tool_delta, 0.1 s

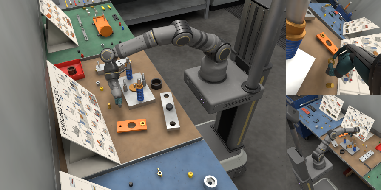R -145 768 762, 2 100 -4, 14 -4 -99, 10, tips 15 23 90, 15 54 92, 5 38 53. Base. Camera 825, -4 69 73, 100 5 0

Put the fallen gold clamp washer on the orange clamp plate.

R487528501500499500490t500503498i501495497m500500501 B500500500
